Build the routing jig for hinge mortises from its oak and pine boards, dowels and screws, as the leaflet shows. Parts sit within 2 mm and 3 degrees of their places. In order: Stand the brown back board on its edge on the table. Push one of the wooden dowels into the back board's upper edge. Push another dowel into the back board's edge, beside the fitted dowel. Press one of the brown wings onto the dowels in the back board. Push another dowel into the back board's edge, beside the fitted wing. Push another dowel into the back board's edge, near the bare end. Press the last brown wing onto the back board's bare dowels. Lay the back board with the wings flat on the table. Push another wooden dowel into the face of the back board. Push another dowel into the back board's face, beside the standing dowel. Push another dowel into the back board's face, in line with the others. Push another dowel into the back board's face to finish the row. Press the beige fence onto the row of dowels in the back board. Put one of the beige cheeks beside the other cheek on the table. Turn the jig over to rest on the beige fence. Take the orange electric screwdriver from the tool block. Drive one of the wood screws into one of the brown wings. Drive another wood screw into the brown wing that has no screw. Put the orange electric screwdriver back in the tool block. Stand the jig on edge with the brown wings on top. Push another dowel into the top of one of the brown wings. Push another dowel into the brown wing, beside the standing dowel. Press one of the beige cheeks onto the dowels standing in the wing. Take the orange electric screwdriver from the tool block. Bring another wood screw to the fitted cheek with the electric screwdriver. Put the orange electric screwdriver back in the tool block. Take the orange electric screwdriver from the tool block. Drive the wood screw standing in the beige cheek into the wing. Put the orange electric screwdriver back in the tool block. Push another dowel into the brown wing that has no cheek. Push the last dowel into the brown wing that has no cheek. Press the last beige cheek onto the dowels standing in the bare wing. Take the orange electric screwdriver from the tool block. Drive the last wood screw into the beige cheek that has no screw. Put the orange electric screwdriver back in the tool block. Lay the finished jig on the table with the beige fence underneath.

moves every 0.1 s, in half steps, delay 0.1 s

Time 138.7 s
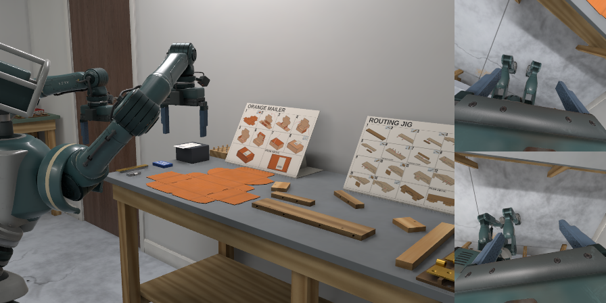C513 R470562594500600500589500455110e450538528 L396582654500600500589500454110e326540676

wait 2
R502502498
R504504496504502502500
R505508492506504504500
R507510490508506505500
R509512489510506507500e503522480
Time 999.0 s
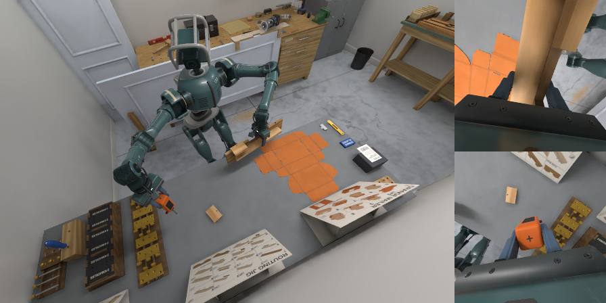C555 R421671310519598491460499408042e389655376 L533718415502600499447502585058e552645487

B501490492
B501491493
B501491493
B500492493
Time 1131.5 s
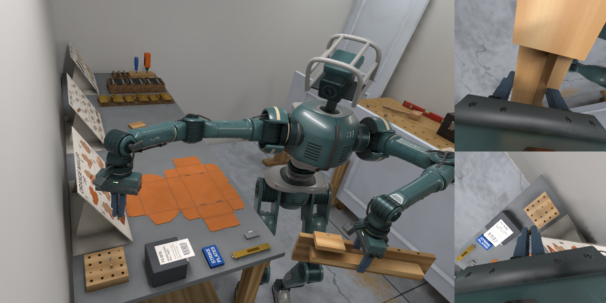C531 R444662411500598482400500501006e484624482 L625683409500600500508500600058e687611449

hold
B498500498
B497499496
B495499494
B494499492
B493498490
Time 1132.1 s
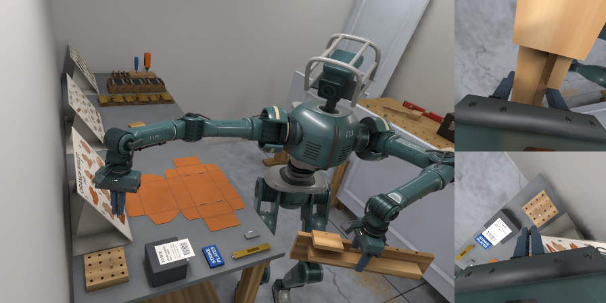C531 R442662414500598482400500502006e484624485 L623683410500600500509500600058e685611450

B492498489
B491498488
B490498487
B489498486
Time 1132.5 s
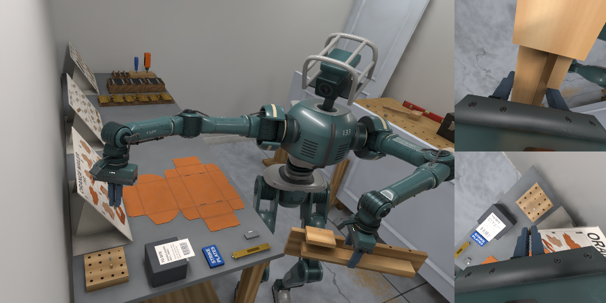C531 R438662423499598482400500506006e481624492 L619683412500600500512500599058e682612451

B490498486
B490498487
B490498487
B491498488
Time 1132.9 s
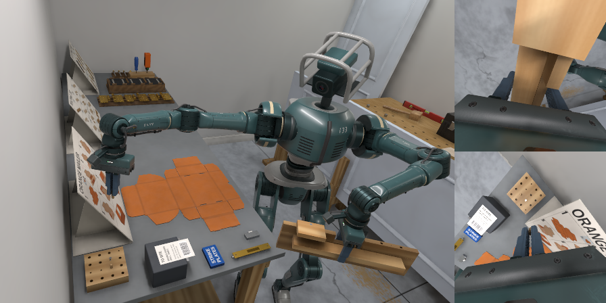C531 R432662434498598482400500510006e478624502 L613683417500600500516500599058e677611452

B492498489
B493498491
B494499492
B496499494
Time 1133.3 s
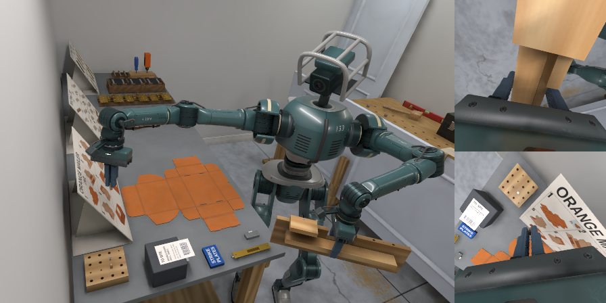C531 R428662444498598482401500513006e477624510 L608683420500600500519500598058e674611453

hold
B499500499
B499500499
B498500497
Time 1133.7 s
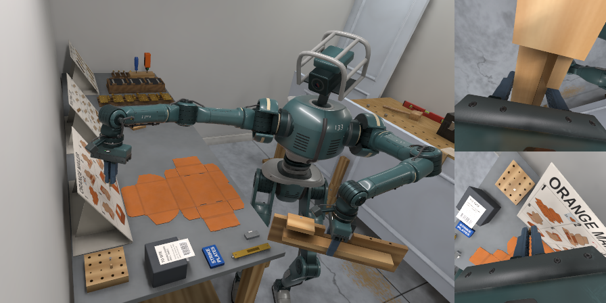C531 R427662447498598482401500514006e476624512 L606683421500600500520500598058e672611454

B496499495
B494499493
B493498491
B492498489
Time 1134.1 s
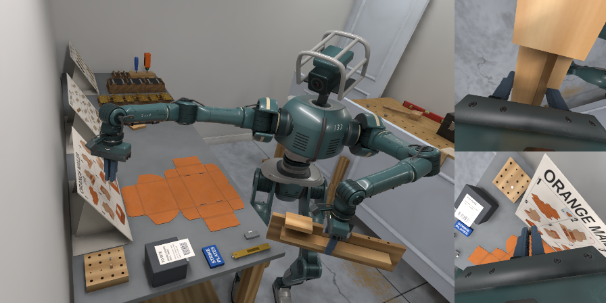C531 R425662451497598483401500515006e475624515 L604683423500600500521500598058e671612455

B491498488
B491498487
B490498487
B490498486
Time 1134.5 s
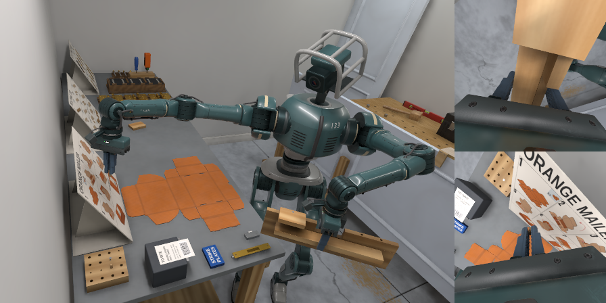C531 R422662459497598483402500518006e474624524 L600683426500600500524500597058e667612456

B489498486
B490498487
B491498488
B492498489
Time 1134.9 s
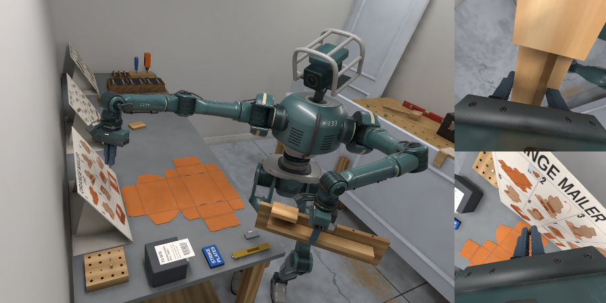C531 R418662473496598483403500523006e472624533 L594683432500600500529500596058e663611458

B492498490
B493498491
B495499493
B497500496
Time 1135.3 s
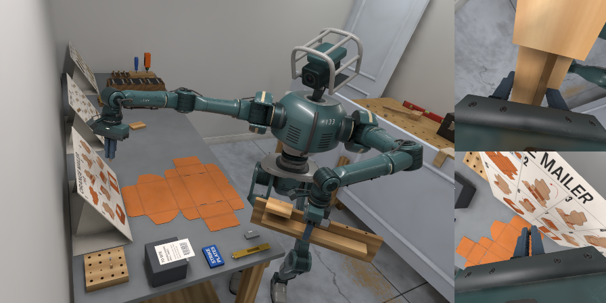C531 R415662481496598483403500525006e472624541 L591683435500600500531500595058e660611460

B499500498
B499500499
B498499498
B497499496
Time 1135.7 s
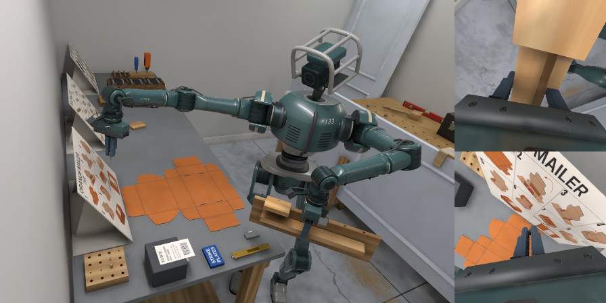C531 R414662484495598483404500526006e471624543 L589683436500600500532500595058e659611460

B496499493
B494499491
B492498490
B491498489
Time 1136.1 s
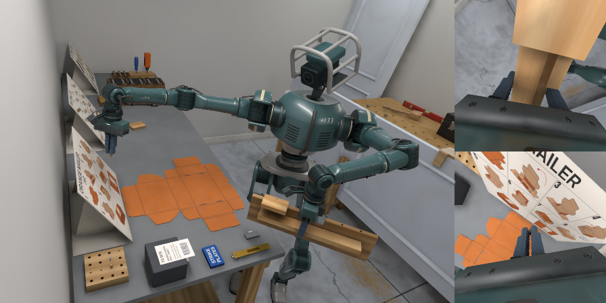C531 R413662488495598483404500528006e471624547 L587683438500600500534500594058e657611461

B490498488
B490498487
B490498486
B490498486
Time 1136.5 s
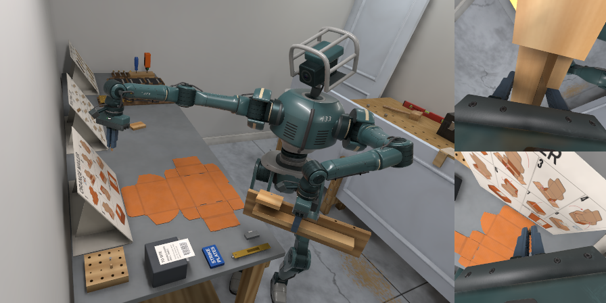C531 R411662500494598483405500531006e471624556 L583683443500600500537500593058e653612464

B490498487
B490498487
B491498488
B492498489
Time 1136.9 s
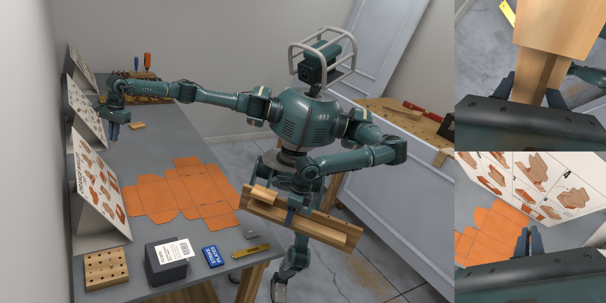C531 R408662513494598483406500535006e471624566 L578683449500600500541500591058e650611466

B494498491
B495499493
B496499495
hold
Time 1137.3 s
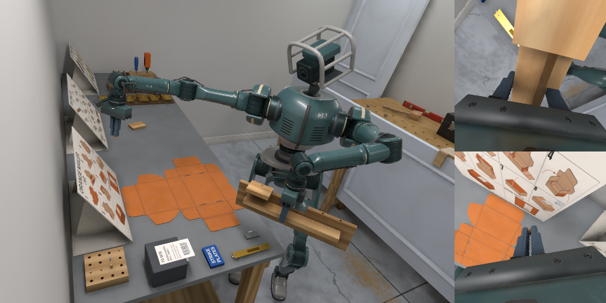C531 R407662521493598484407500538006e471624572 L575683452500600500544500590058e647611468

hold
B499500499
B497500496
B495499494
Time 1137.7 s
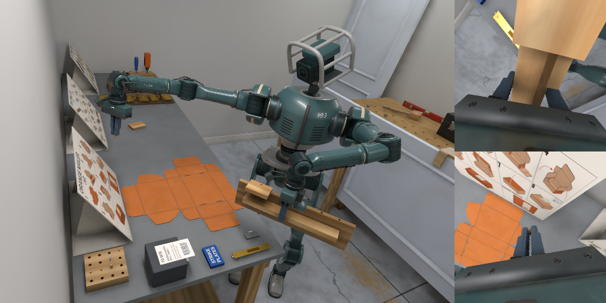C531 R407662523493598484408500538006e471624574 L574683453500600500544500590058e646611468

B494499492
B493498490
B492498489
B491498488
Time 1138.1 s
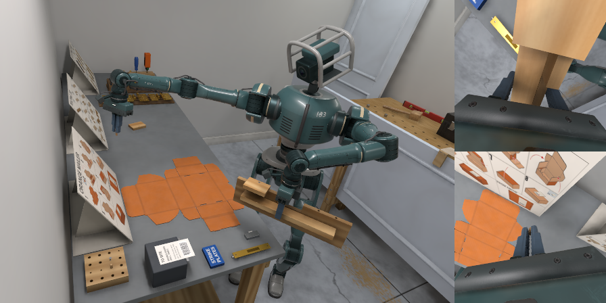C531 R406662529493598484408500540006e471624579 L572683456500600500546500589058e644612470

B490498487
B490498486
B489498486
B490498487
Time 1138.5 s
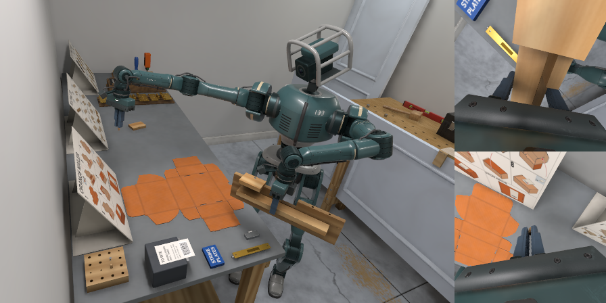C531 R405662542492598484410500544006e472624589 L568683462500600500549500587058e641611473

B490498487
B491498488
B492498489
B493498491
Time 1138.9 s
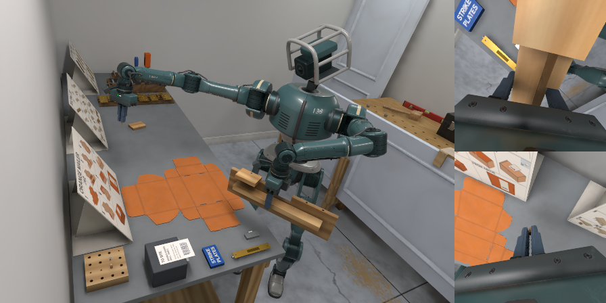C531 R404662554492598484412500547006e473624598 L564683468500600500553500585058e637611476

B495499493
B496499495
B498500497
B499500498
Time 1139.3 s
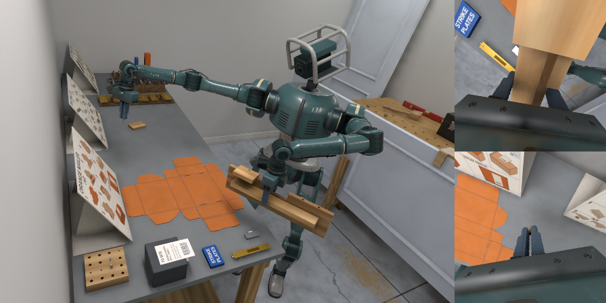C531 R404662561491598485413500549006e474624603 L562683471500600500555500584058e635611478

B499500498
B497499497
B495499494
B494498492
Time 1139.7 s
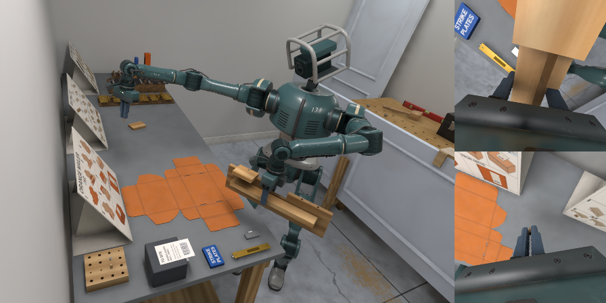C531 R404662562491598485413500550006e474624605 L561683472500600500555500583058e635611478

B493498490
B492498489
B490498487
B490498487
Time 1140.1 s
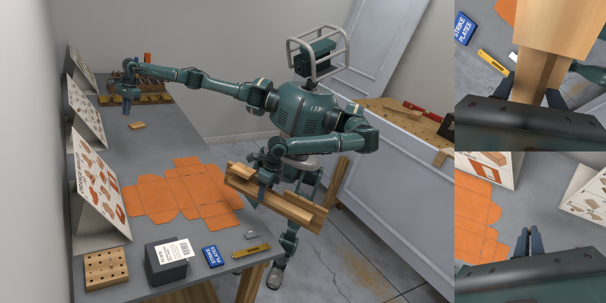C531 R404662570491598485414500552006e475624612 L559683476500600500557500582058e632612480

B490498487
B490498487
B490498487
B491498488
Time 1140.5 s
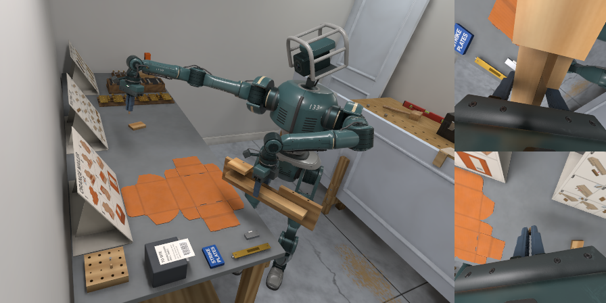C531 R405662583490598485417500555006e477624621 L555683483500600500560500580058e629611484

B492498489
B494499492
B495499494
B497499496
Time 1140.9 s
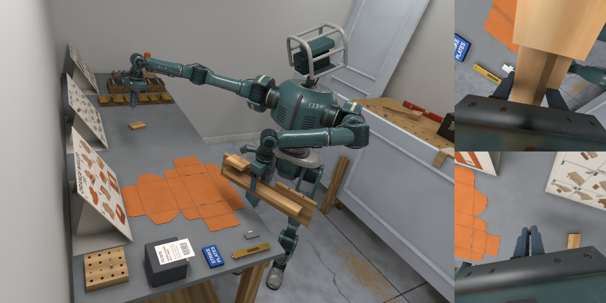C531 R405662593490598485419500558006e479624629 L553683488500600500563500578058e627611487

hold
B500500498
B500499498
B500497496
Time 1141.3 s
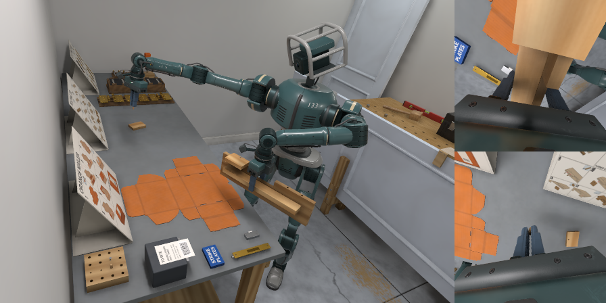C531 R405662596490598486419500559006e480624631 L552683489500600500564500577058e626611487

B501495494
B501494492
B501493491
B501492490
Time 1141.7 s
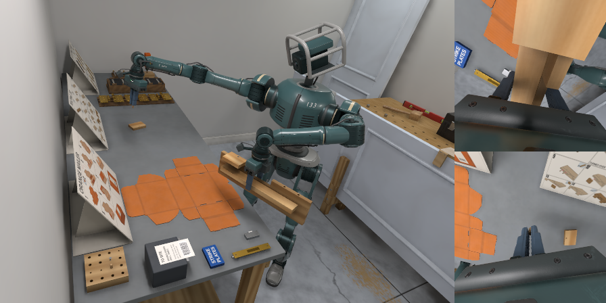C531 R404662599489598486420500560006e479624633 L550683491500600500565500576058e623611488

B502491488
B502490487
B502490487
B501490487
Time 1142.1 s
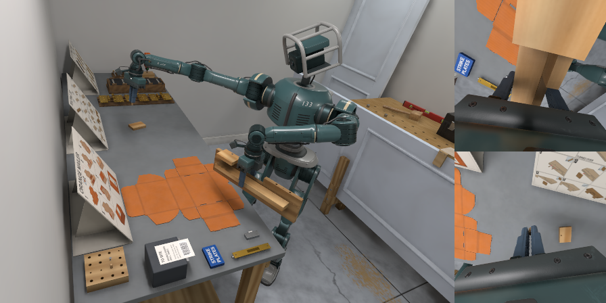C531 R401662608489598486422500563006e476624639 L542683494500600500567500574058e615611489

B501489486
B502489486
B502490487
B502491488
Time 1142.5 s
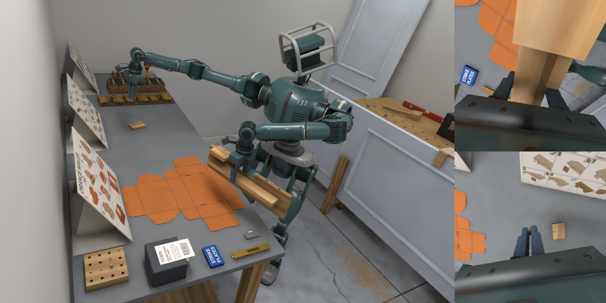C531 R398662617488598487424500565006e474624646 L535683498500600500570500571058e607611490

B501491489
B501492490
B501493491
B501494492
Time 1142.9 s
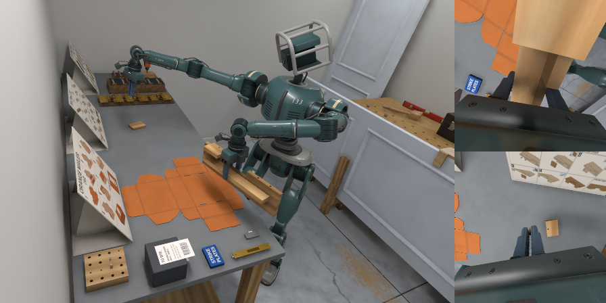C531 R394662627488598487427500568006e472624652 L527683503500600500573500569058e600611492

B501496494
B501497496
hold
hold
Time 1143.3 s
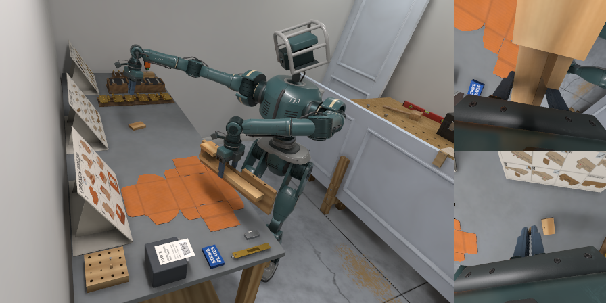C531 R393662631488598487428500570006e471624655 L523683505500600500574500567058e596611493

B500499498
B500497496
B501495494
B501493492
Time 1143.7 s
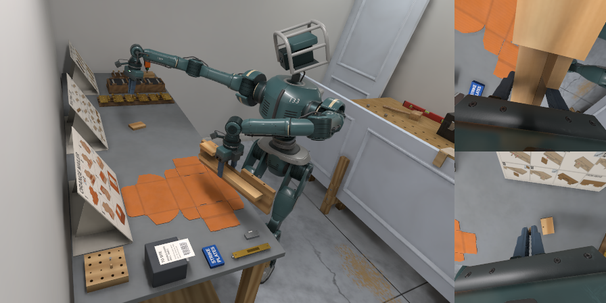C531 R393662632488598487428500570006e471624656 L523683506500600500574500567058e595611493

B501492490
B501492489
B502491488
B502490487
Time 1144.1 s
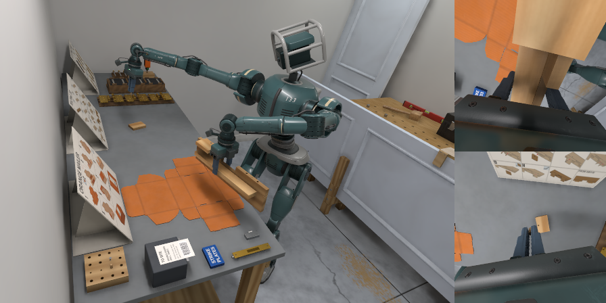C531 R391662640487598488430500572006e470624661 L517683510500600500576500565058e589611495

B502490487
B502490487
B502490487
B501490487
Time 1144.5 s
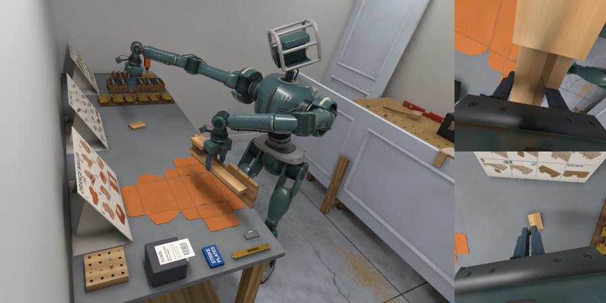C531 R389662650487598488433500574006e468624668 L510683515500600500579500562058e581611497

B501490488
B501491489
B502492490
B501494492
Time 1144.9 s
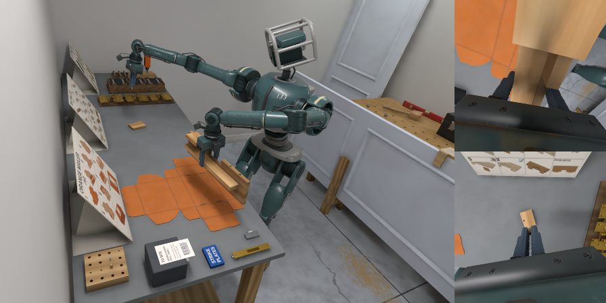C531 R387662658486598489436500577006e467624675 L504683519500600500580500559058e574611500

B501496494
B501497496
hold
B500499499
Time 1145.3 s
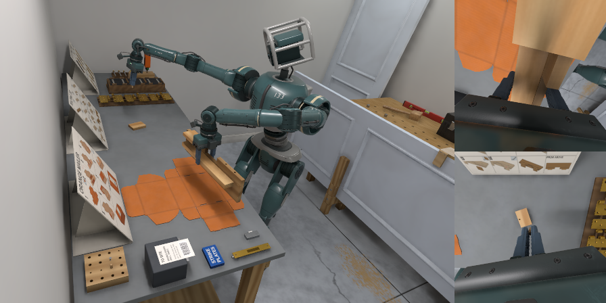C531 R386662664486598489437500578006e467624678 L500683523500600500582500558058e570611501

B500499498
B500497496
B501495494
B501493492
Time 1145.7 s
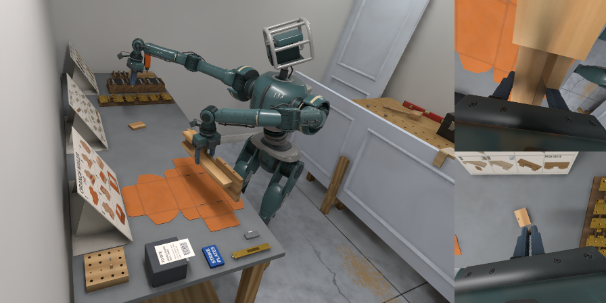C531 R386662665486598489438500578006e467624679 L499683523500600500582500557058e569611502

B501492490
B501492489
B502491488
B502490487
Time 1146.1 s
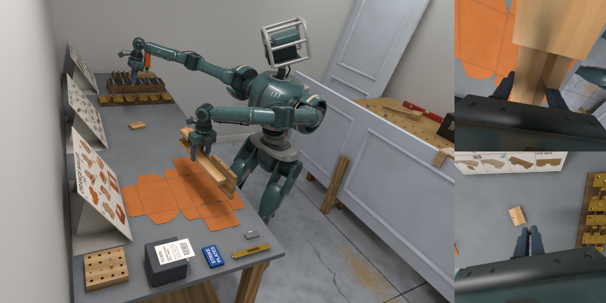C531 R385662673486598489440500580006e466624684 L493683528500600500584500555058e563611504

B502489487
B502490487
B502490487
B501490487
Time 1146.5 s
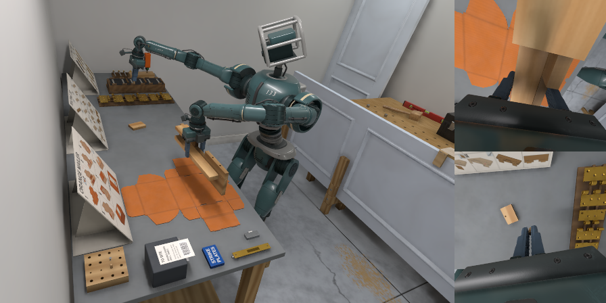C531 R384662683485598490443500582006e465624691 L487683534500600500586500551058e555611507

B501491488
B501492489
B501493491
B501494492
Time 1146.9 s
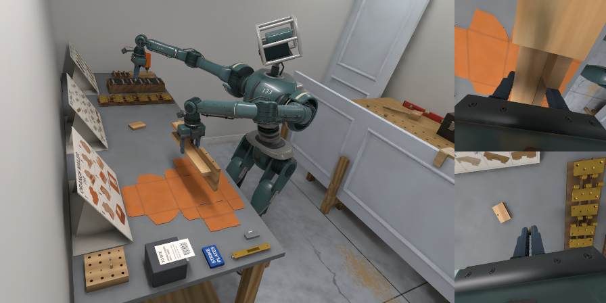C531 R384662693485598490446500584006e465624698 L481683540500600500588500548058e549611511

B501495494
B501497496
hold
B500499499
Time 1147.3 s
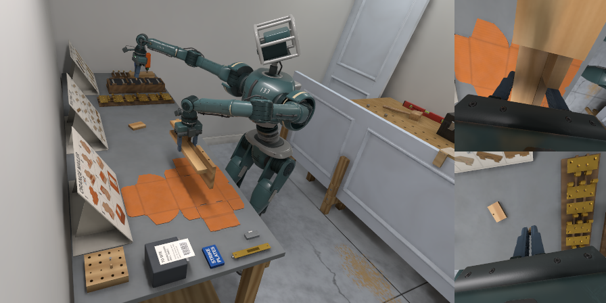C531 R383662698485598491448500585006e465624701 L478683543500600500588500547058e545611513

B500498497
B501496495
B501495494
B501494492
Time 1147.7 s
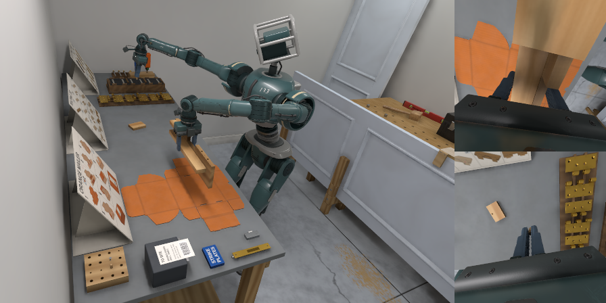C531 R383662700485598491449500586006e465624703 L477683544500600500589500546058e544611513

B501493490
B501491489
B502490488
B502490487
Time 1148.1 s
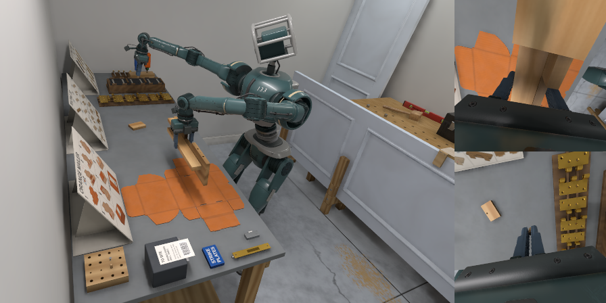C531 R384662707485598491451500587006e465624708 L473683549500600500590500544058e539611516

B502490486
B501490487
B502490487
B502490487
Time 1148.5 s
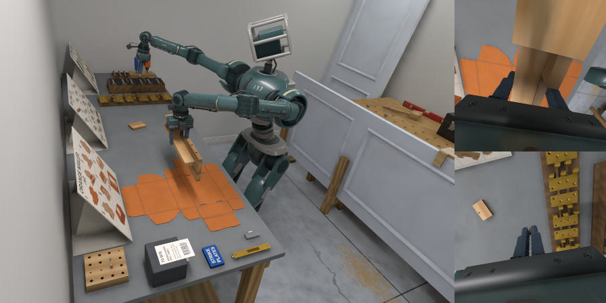C531 R384662717484598492454500589006e466624715 L467683556500600500592500540058e531611521

B502491488
B501491490
B501493491
B501494493
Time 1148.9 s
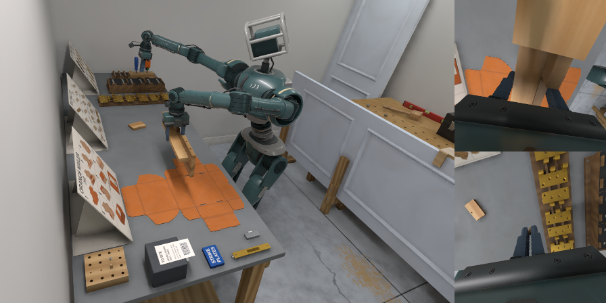C531 R384662726484598492457500590006e466624721 L462683562500600500593500537058e525611525

B501496495
B500498497
hold
B500499498
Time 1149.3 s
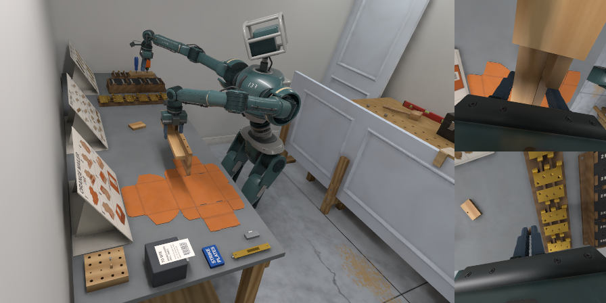C531 R385662731484598493459500591006e466624724 L459683566500600500594500535058e522611527

B501497496
B501495494
B501493492
B501492490
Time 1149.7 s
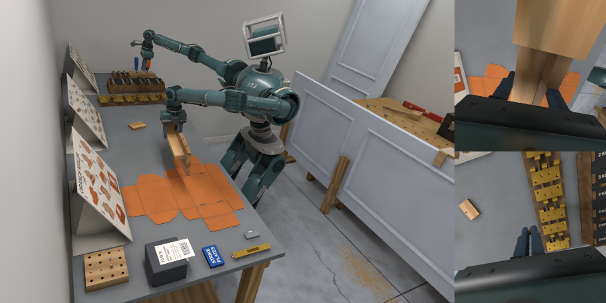C531 R385662733484598493460500591006e467624726 L458683567500600500594500535058e521611528

B502491488
B502490487
B502490487
B501490487
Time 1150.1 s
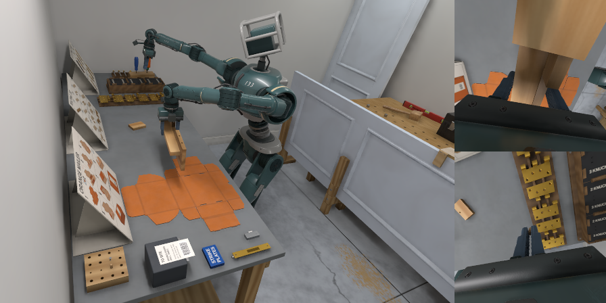C531 R386662742484598493463500593006e467624732 L454683574500600500595500531058e515611533

B501490488
B501491489
B502492490
B501494491
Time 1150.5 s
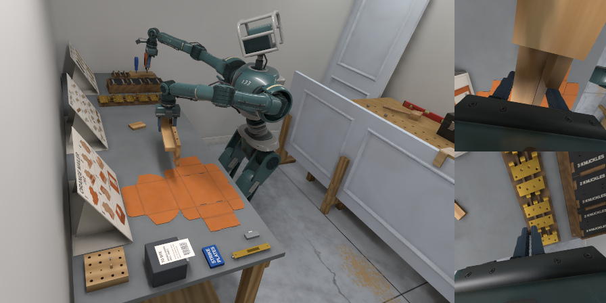C531 R388662752483598494466500594006e469624739 L449683581500600500596500528058e509611538

B501495494
B500497497
hold
hold
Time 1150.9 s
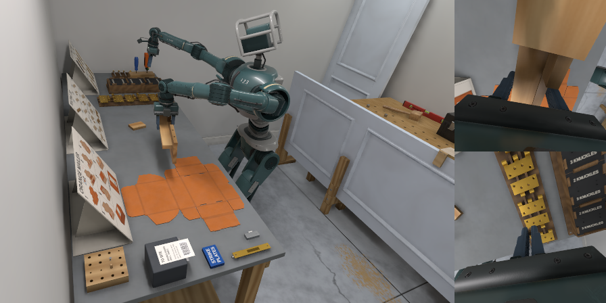C531 R389662757483598494468500595006e469624742 L447683585500600500597500526058e506611541

L502500499
hold
hold
L501496502500508500500
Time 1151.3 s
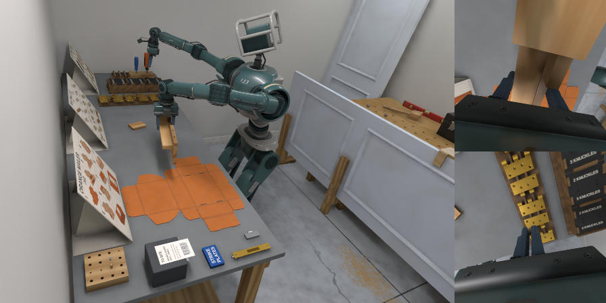C531 R389662757483598494468500595006e469624742 L447683585500600500597500526058e506612541

L499498502500520500500
L497504505500536500500
L497506505498546501500
L497506505498554501500
